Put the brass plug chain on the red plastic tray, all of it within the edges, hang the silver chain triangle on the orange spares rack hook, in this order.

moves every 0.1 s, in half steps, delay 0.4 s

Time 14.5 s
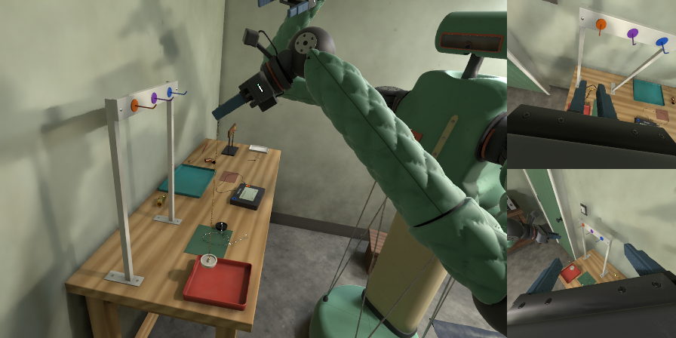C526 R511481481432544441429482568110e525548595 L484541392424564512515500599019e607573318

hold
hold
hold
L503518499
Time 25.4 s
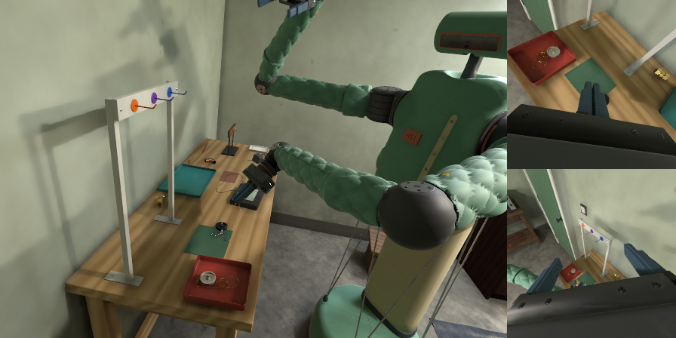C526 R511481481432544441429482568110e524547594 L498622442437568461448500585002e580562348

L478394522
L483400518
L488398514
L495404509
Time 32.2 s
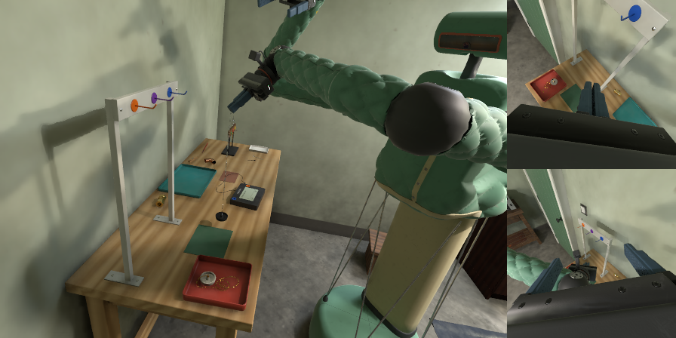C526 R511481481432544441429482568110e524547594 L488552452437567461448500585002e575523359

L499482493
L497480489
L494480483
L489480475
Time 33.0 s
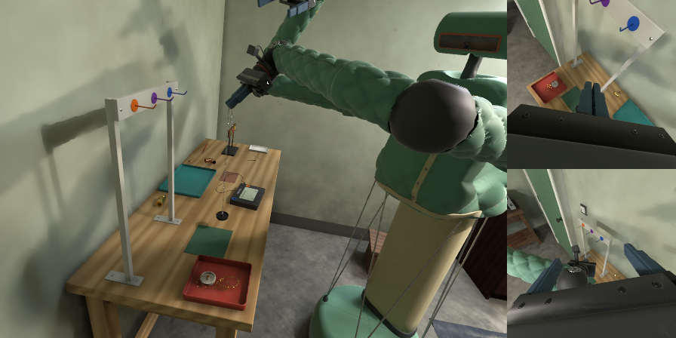C526 R511481481432544441429482568110e524547594 L486549449437567461448500585002e576521357

L472480448
L466480437
L464480434
L461480427
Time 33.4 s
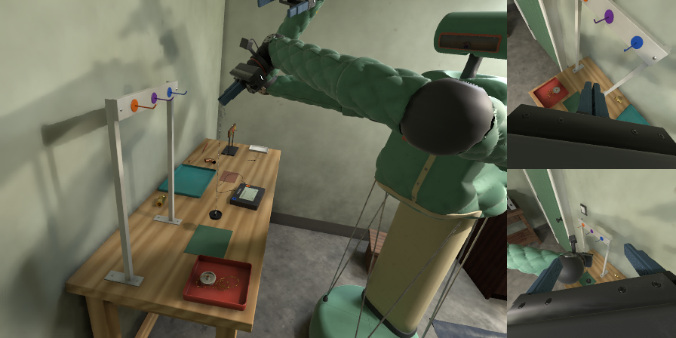C526 R511481481432544441429482568110e524547594 L481545440437567461448500585002e579520353

L460480425
L461480427
L463480431
L466480437
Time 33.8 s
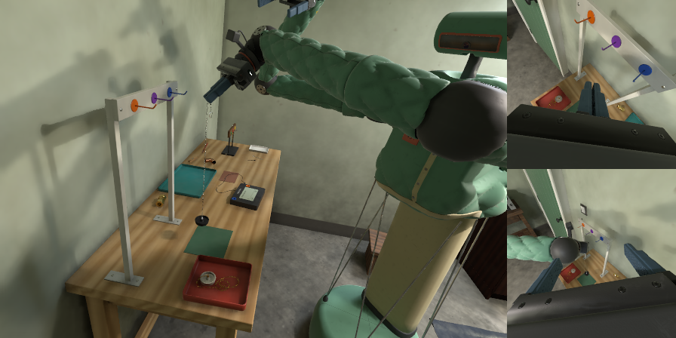C526 R511481481432544441429482568110e524547594 L472541427437567461448500585002e582520348

L469480441
L474480449
L477480455
L482480462
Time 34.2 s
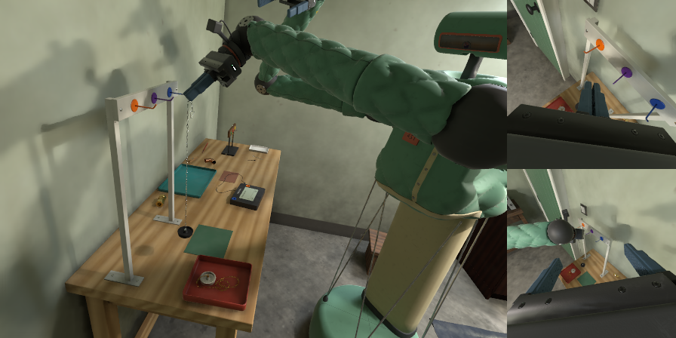C526 R511481481432544441429482568110e524547594 L463538411437567461448500585002e585520343

L485480466e495494509
L490480474e495496509
L493478480
L496484486
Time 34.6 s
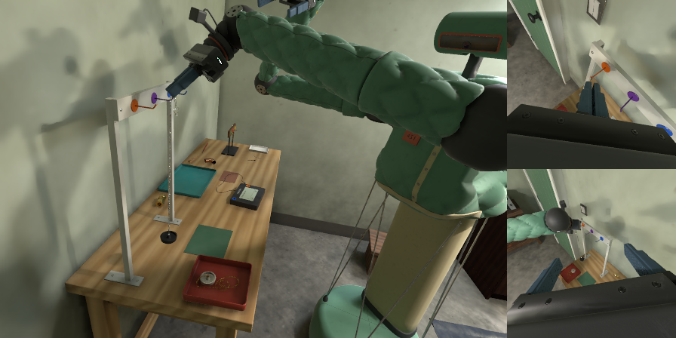C526 R511481481432544441429482568110e524547594 L456534400437567461448500585002e587519341

L498486492
L502492497
hold
hold
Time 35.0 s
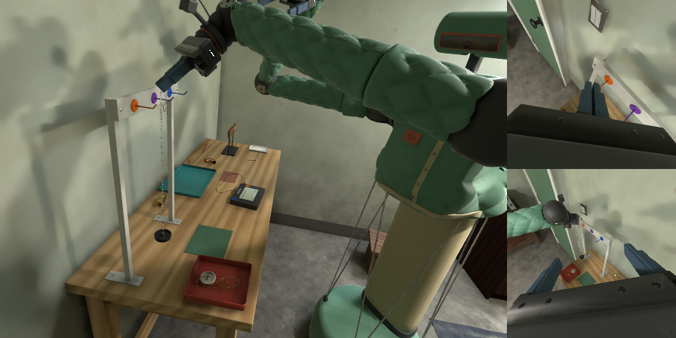C526 R511481481432544441429482568110e524547594 L453531395437567461448500585002e588517340

hold
hold
hold
hold
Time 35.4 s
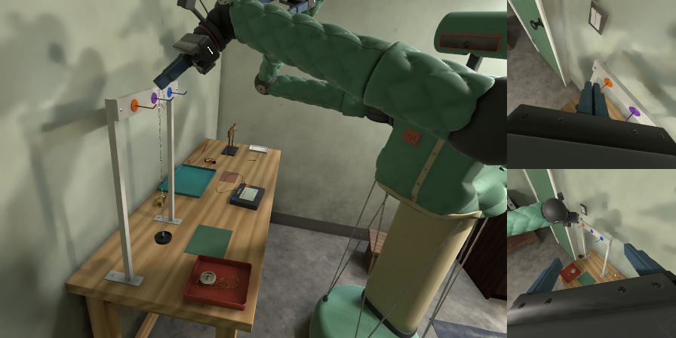C526 R511481481432544441429482568110e524547594 L453530394437567461448500585002e588517340

hold
hold
hold
hold
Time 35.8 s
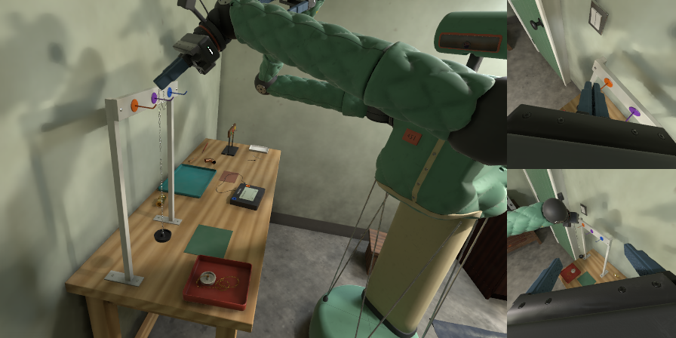C526 R511481481432544441429482568110e524547594 L453530394437567461448500585002e588517340

hold
hold
hold
hold
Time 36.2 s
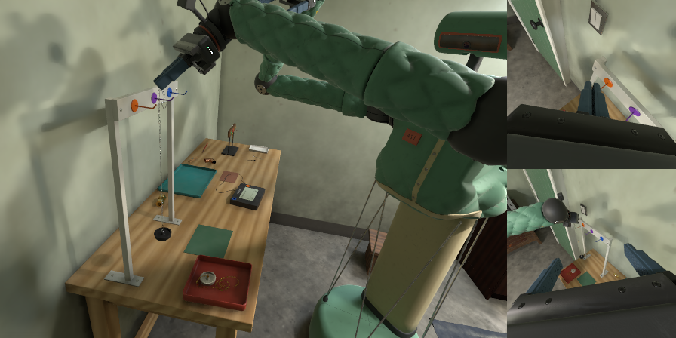C526 R511481481432544441429482568110e524547594 L453530394437567461448500585002e588517340

hold
hold
hold
hold
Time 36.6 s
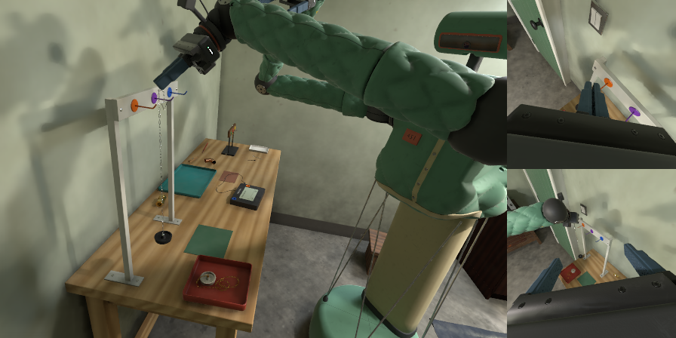C526 R511481481432544441429482568110e524547594 L453530394437567461448500585002e588517340

hold
hold
hold
hold
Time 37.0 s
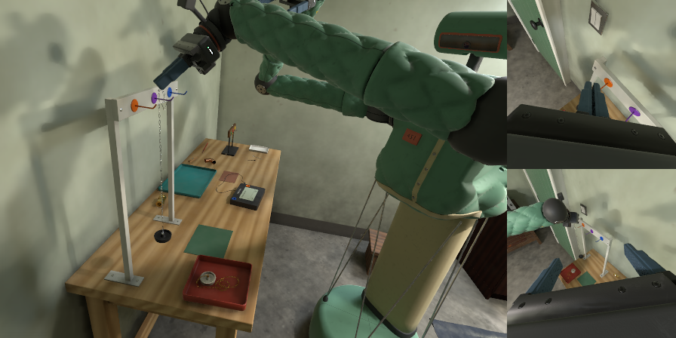C526 R511481481432544441429482568110e524547594 L453530394437567461448500585002e588517340

L500498500
L495498502
L494500503
L494500503
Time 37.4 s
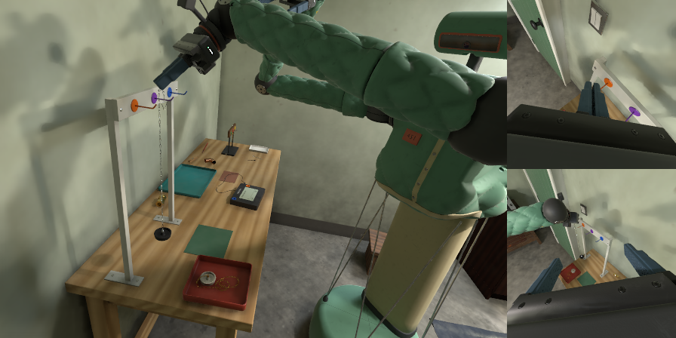C526 R511481481432544441429482568110e524547594 L453530394437567461448500585002e588517340

L493498501
L493496501
L493496501
L495496502
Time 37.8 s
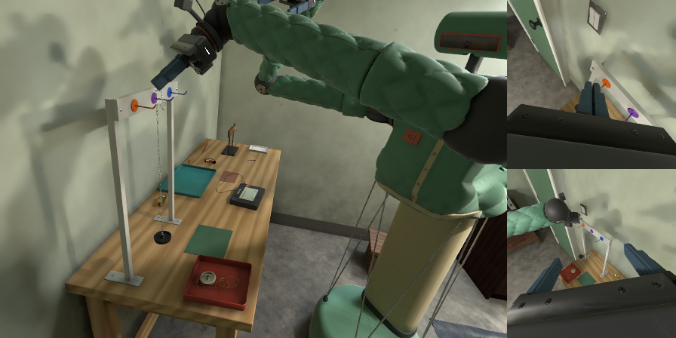C526 R511481481432544441429482568110e524547594 L451531395437567461448500585002e587517342

L496496500
L496498500
L496502500
L497504501
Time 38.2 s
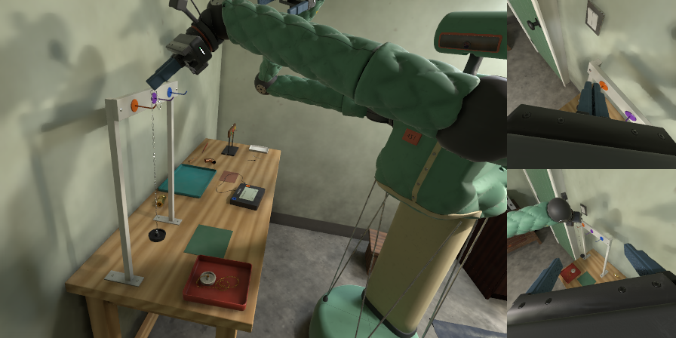C526 R511481481432544441429482568110e524547594 L449531395437567461448500585002e585517343

L498506499
L496506500
L488504500
L485498503
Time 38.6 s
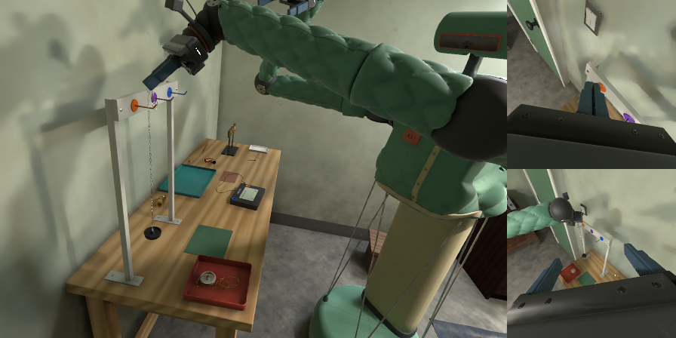C526 R511481481432544441429482568110e524547594 L447531396437567461448500585002e584517345

L491496504
hold
hold
L505496496
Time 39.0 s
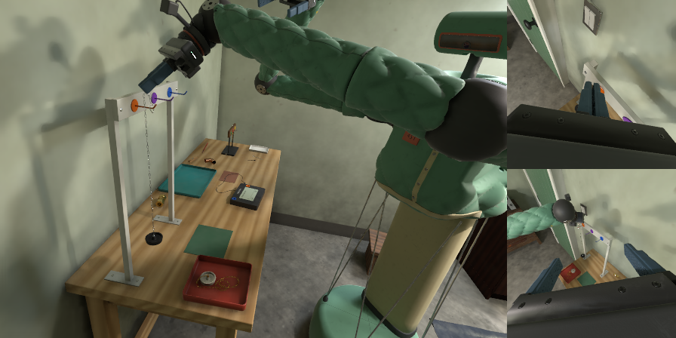C526 R511481481432544441429482568110e524547594 L444533396437567461448500585002e583518346

hold
hold
hold
hold
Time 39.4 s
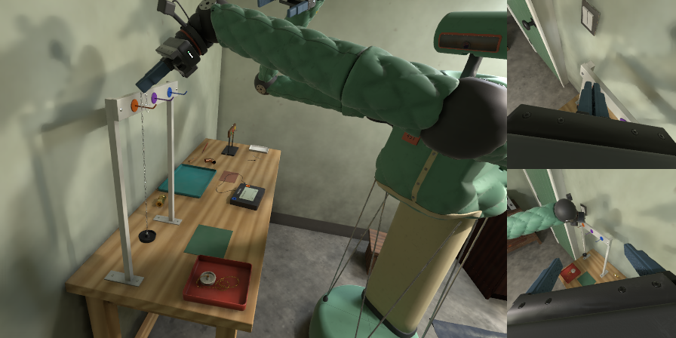C526 R511481481432544441429482568110e524547594 L443533396437567461448500585002e582518348

hold
hold
hold
hold
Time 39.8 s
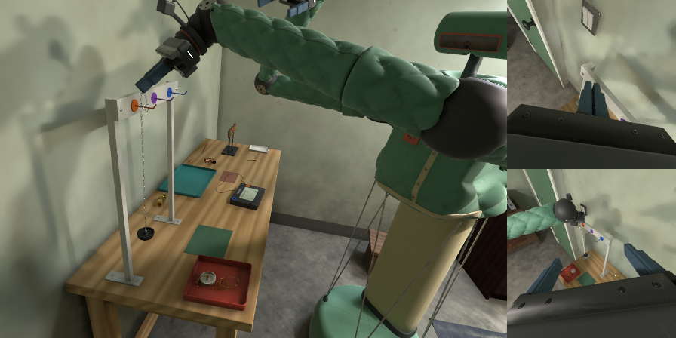C526 R511481481432544441429482568110e524547594 L443533396437567461448500585002e582518348

hold
hold
hold
hold
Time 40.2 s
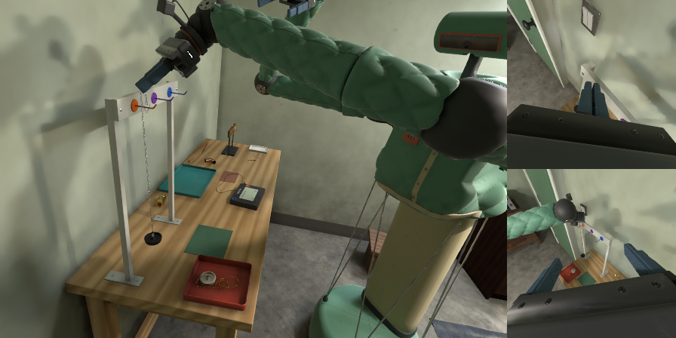C526 R511481481432544441429482568110e524547594 L443533396437567461448500585002e582518348

hold
hold
hold
hold
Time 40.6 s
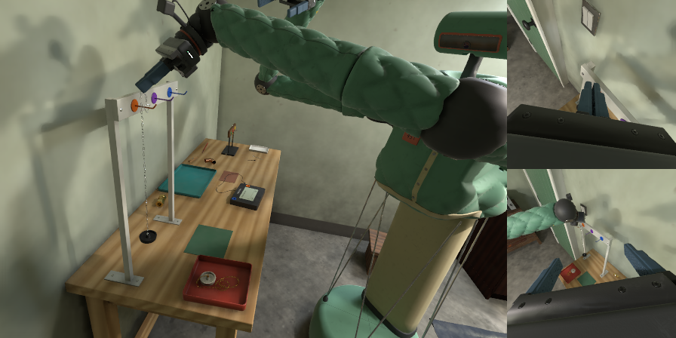C526 R511481481432544441429482568110e524547594 L443533396437567461448500585002e582518348

hold
hold
hold
hold
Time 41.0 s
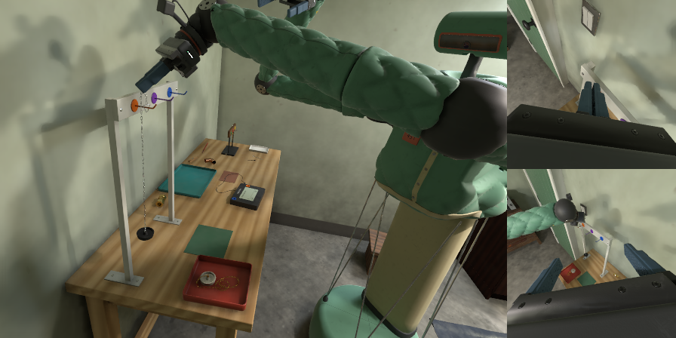C526 R511481481432544441429482568110e524547594 L443533396437567461448500585002e582518348

hold
hold
hold
hold
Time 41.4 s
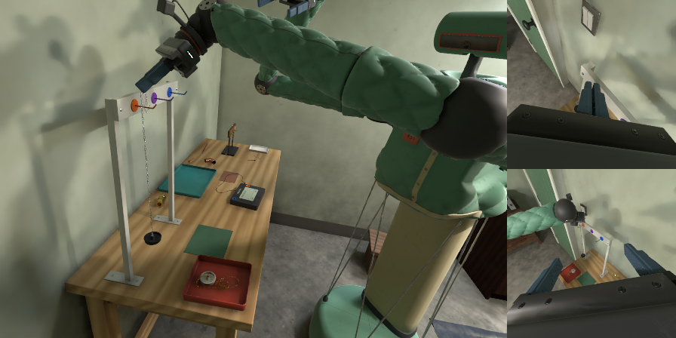C526 R511481481432544441429482568110e524547594 L443533396437567461448500585002e582518348

hold
hold
hold
hold
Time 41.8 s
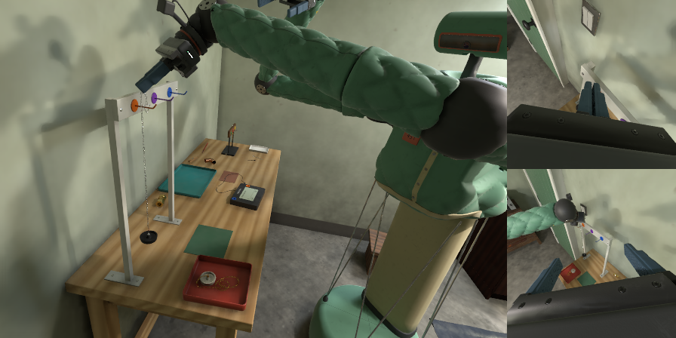C526 R511481481432544441429482568110e524547594 L443533396437567461448500585002e582518348

hold
hold
hold
hold
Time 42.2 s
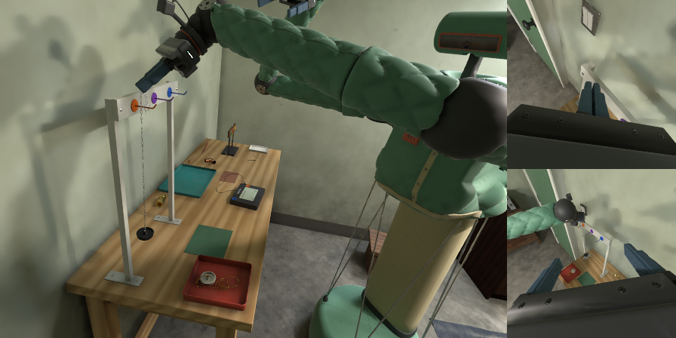C526 R511481481432544441429482568110e524547594 L443533396437567461448500585002e582518348

hold
hold
hold
hold
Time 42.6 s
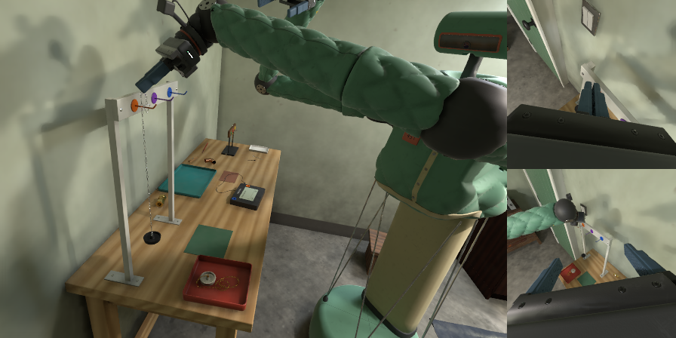C526 R511481481432544441429482568110e524547594 L443533396437567461448500585002e582518348

hold
hold
hold
hold
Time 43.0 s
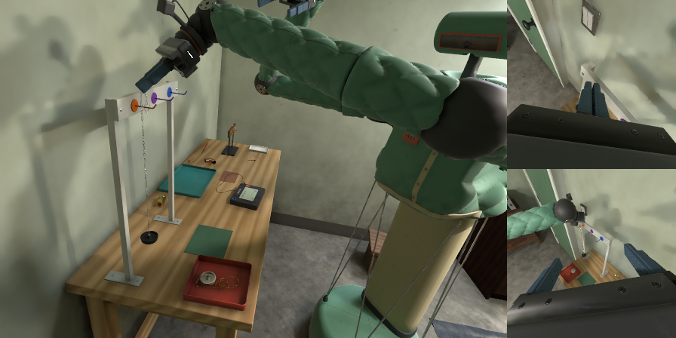C526 R511481481432544441429482568110e524547594 L443533396437567461448500585002e582518348

hold
hold
hold
hold
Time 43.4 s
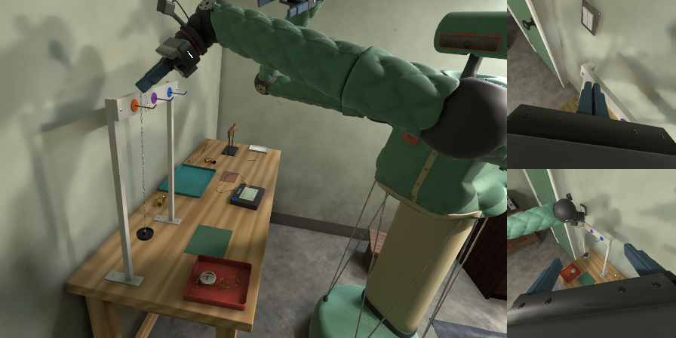C526 R511481481432544441429482568110e524547594 L443533396437567461448500585002e582518348

hold
hold
hold
hold
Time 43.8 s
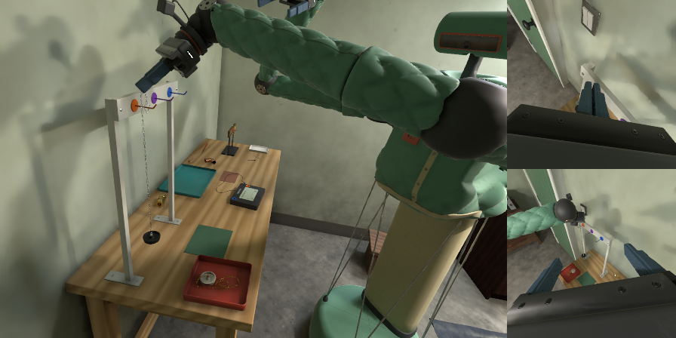C526 R511481481432544441429482568110e524547594 L443533396437567461448500585002e582518348

hold
hold
hold
hold
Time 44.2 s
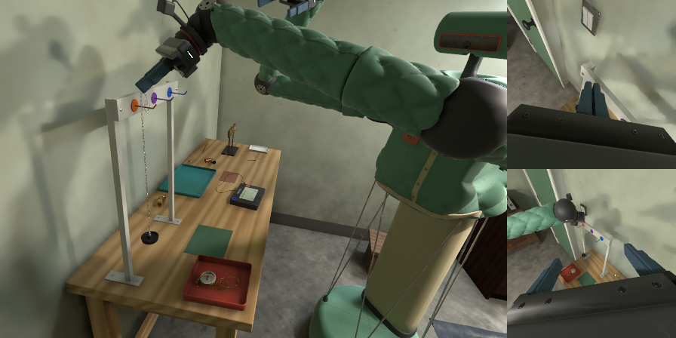C526 R511481481432544441429482568110e524547594 L443533396437567461448500585002e582518348

hold
hold
hold
hold
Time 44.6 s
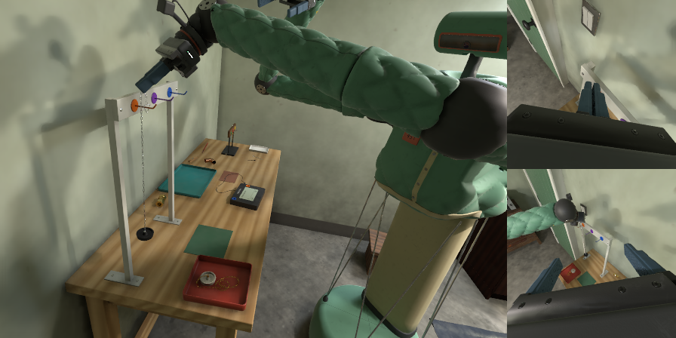C526 R511481481432544441429482568110e524547594 L443533396437567461448500585002e582518348

hold
hold
hold
hold
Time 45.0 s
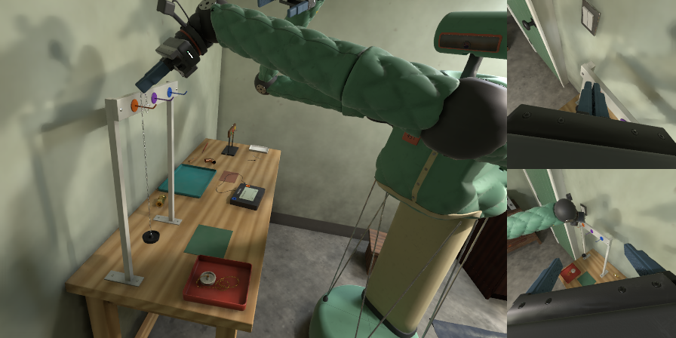C526 R511481481432544441429482568110e524547594 L443533396437567461448500585002e582518348

hold
hold
hold
hold
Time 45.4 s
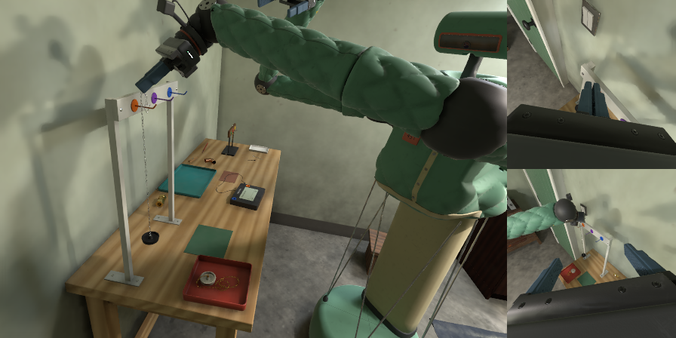C526 R511481481432544441429482568110e524547594 L443533396437567461448500585002e582518348

hold
hold
hold
hold
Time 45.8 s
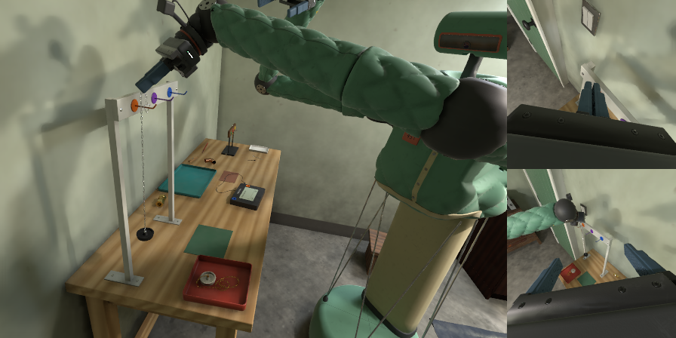C526 R511481481432544441429482568110e524547594 L443533396437567461448500585002e582518348

hold
hold
hold
hold
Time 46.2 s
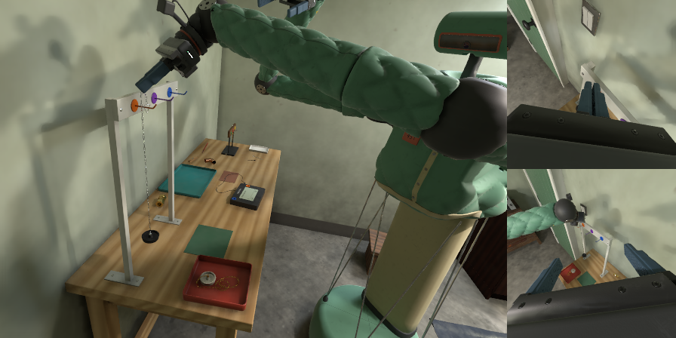C526 R511481481432544441429482568110e524547594 L443533396437567461448500585002e582518348

hold
hold
hold
hold
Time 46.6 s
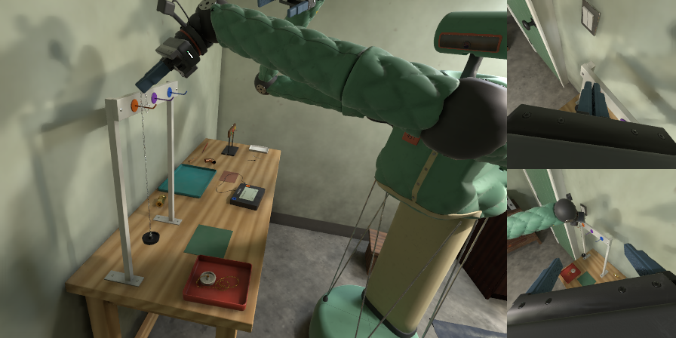C526 R511481481432544441429482568110e524547594 L443533396437567461448500585002e582518348

hold
hold
hold
hold
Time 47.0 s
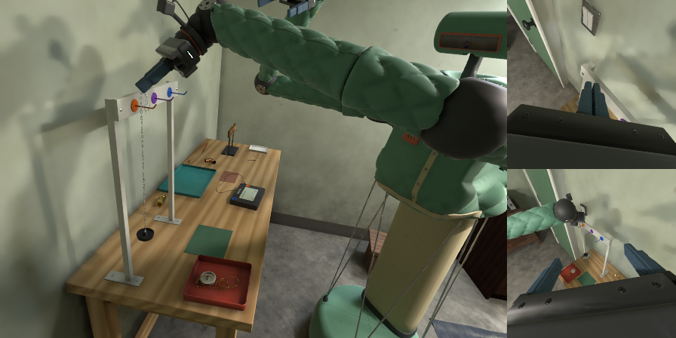C526 R511481481432544441429482568110e524547594 L443533396437567461448500585002e582518348

hold
hold
hold
hold
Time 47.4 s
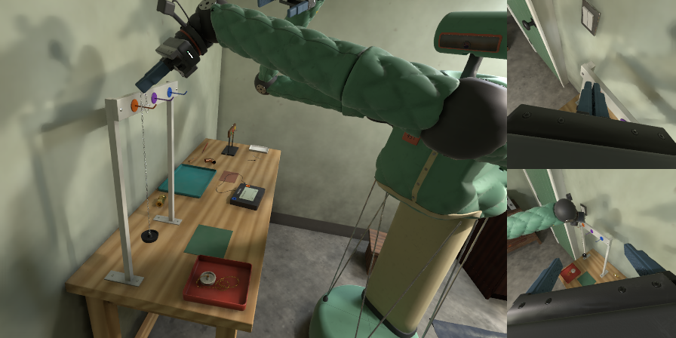C526 R511481481432544441429482568110e524547594 L443533396437567461448500585002e582518348

hold
hold
hold
L501494494501516503500
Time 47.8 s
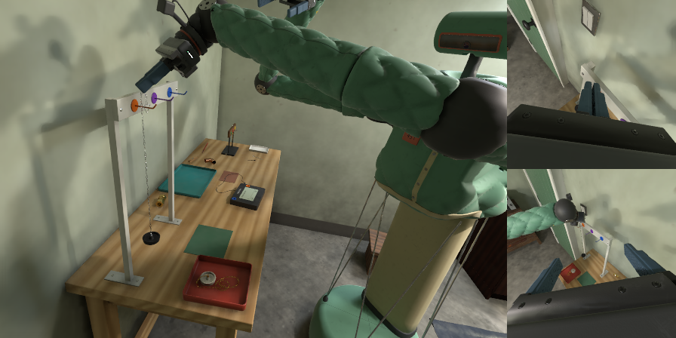C526 R511481481432544441429482568110e524547594 L443533396437567461448500585002e582518348

L501490487500530504500
L500490479501536507500
L501494478501538507500
L498500476498538508500
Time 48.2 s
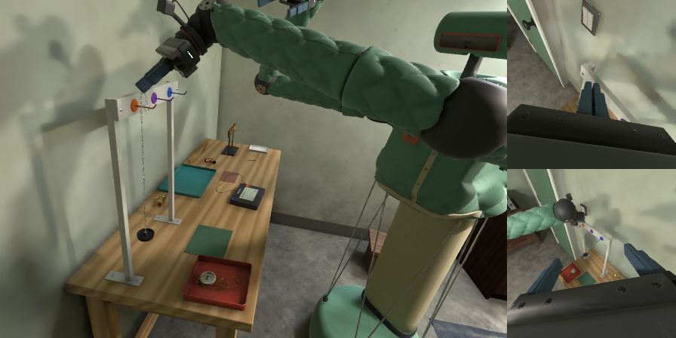C526 R511481481432544441429482568110e524547594 L443533396436567462449500586002e582518348

L497506477498536508500
L497520480501536507500
L499526481501536507500
L502534488499536506500
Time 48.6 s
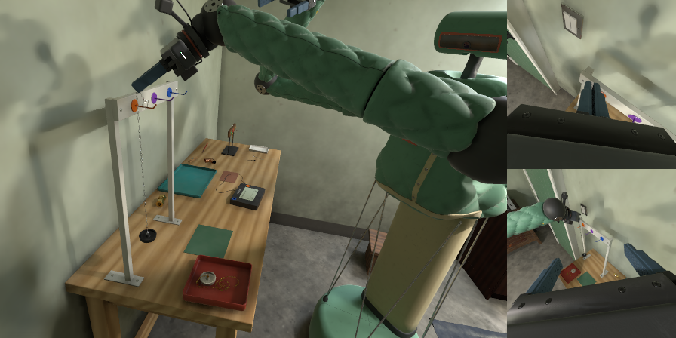C526 R512481481432544441429481568110e524547594 L442532392425563481474499597002e588522338

L504536493499534506500
L504534500500522504500
L505528507501510503500
L506520515
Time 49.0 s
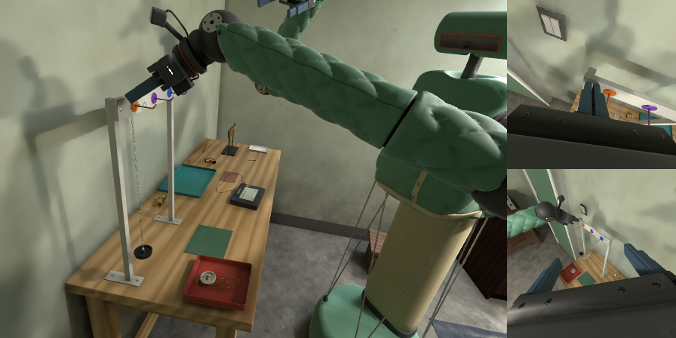C526 R511482481432544441429482568110e525547595 L441537388420560501501499600002e594531329

L506516517
L508512518
L507506516500500500510
L504500505e488502514
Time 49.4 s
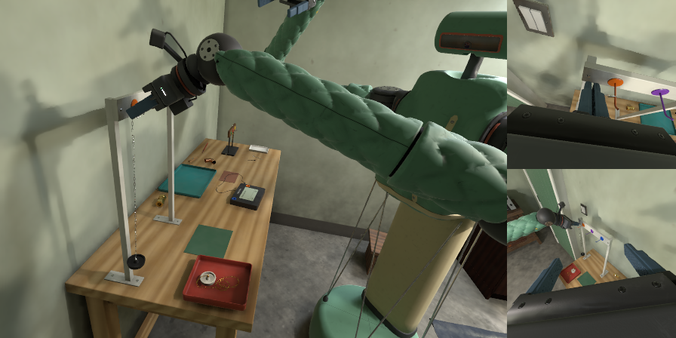C526 R511481481432544441429482568110e525547595 L441545389419557513515500599002e596539325

L503498495
hold
L504498497
hold
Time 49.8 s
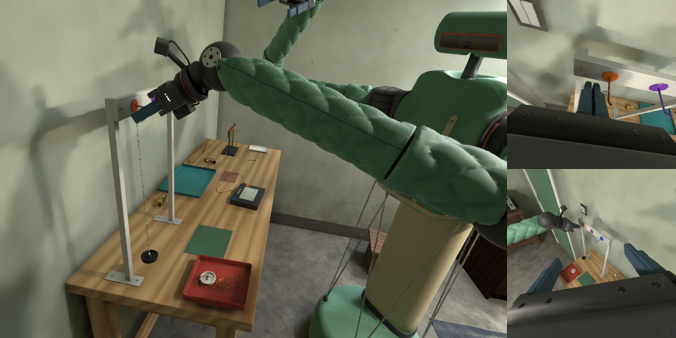C526 R511481481432544441429482568110e525547595 L442548393419557513515500599006e596540325

hold
hold
hold
hold
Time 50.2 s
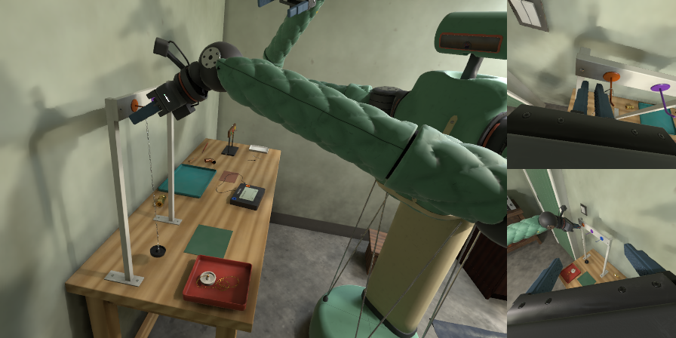C526 R511481481432544441429482568110e525547594 L442548392419557513515500599012e596539325

hold
L505496498
hold
L505496498
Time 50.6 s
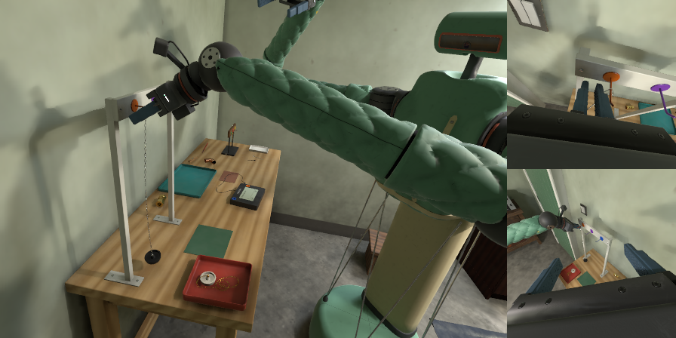C526 R511481481432544441429482568110e525547595 L442548392419557513515500599012e596539325

hold
hold
hold
hold
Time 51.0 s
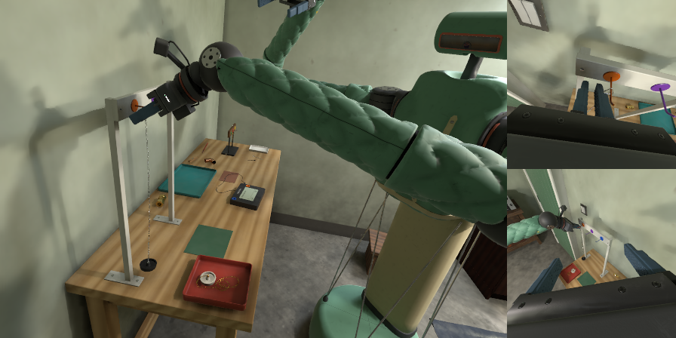C526 R511481481432544441429482568110e525547594 L442548392419557513515500599012e596539325

hold
L520490493
L536482488500500500528
L550476485
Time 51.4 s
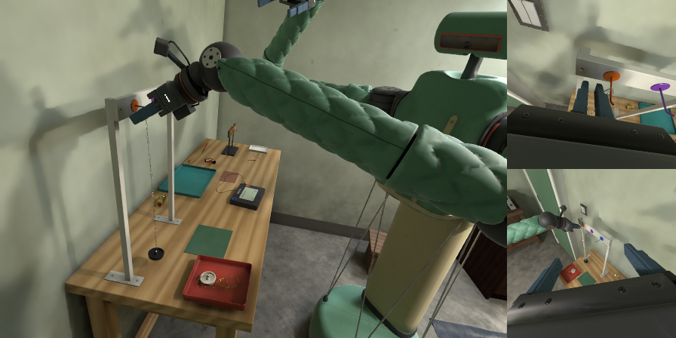C526 R511481481432544441429482568110e525547594 L442548392419557513515500599012e596539325

L560472483
L572468483
L580464488
L586462486e543486464
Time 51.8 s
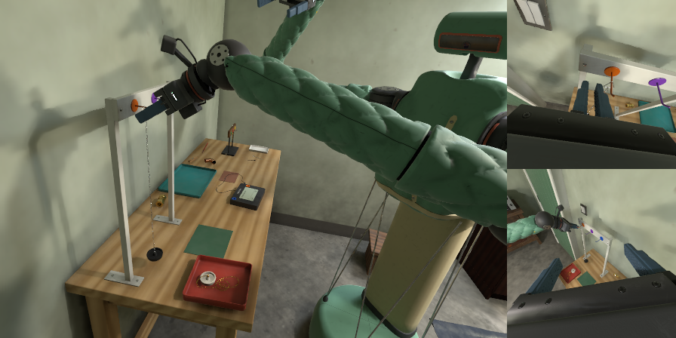C526 R511481481432544441429482568110e525547594 L447546390419558512515500599023e599539322

L583464487
L568470490
L548480492
L523488497
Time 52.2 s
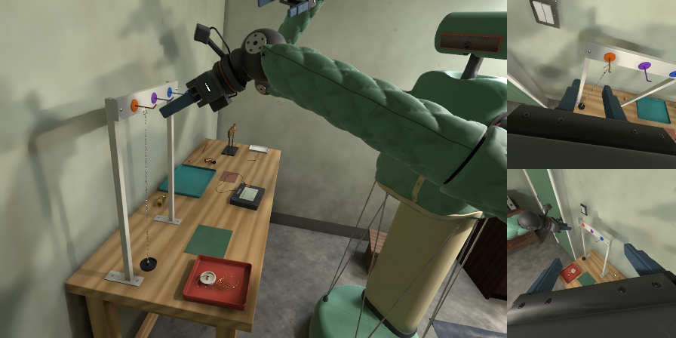C526 R511481481432544441429482568110e525548595 L462539387419557512515500599040e609537313

L508494498
hold
hold
hold
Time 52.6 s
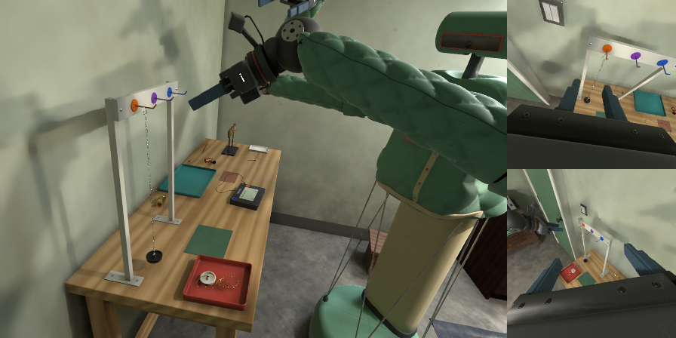C526 R512481481432544441429482568110e525548595 L475534385419557512515500599040e618534306

hold
hold
L503496502
hold
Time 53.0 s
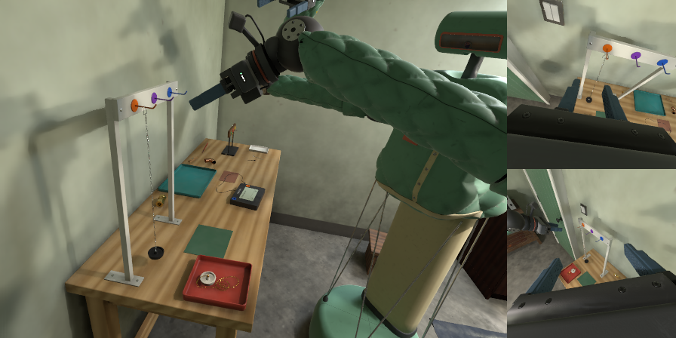C526 R511482481432544441429482568110e525548595 L475534385419558513515500599040e619534306

hold
hold
hold
hold
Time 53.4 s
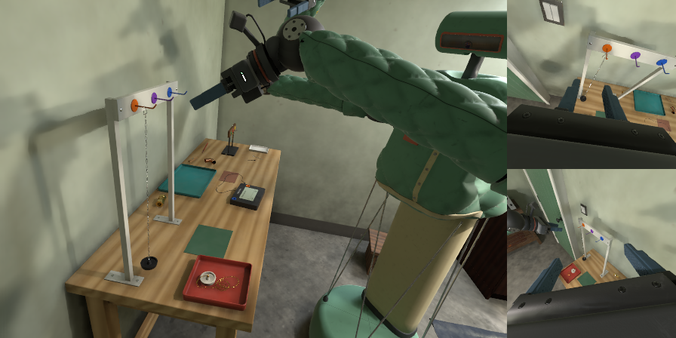C526 R511481481432544441429482568110e525548595 L475534385419558513515500599040e619534306

hold
hold
hold
hold
